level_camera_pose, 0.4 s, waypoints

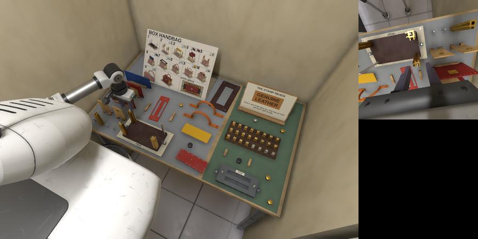R -290 847 632, 0 100 0, -92 0 40, 38. Base. Camera 1007, -4 84 54, 100 4 0
R428712408500600500408500540038 B500500500

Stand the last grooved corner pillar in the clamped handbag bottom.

R411711408500600500401500487038
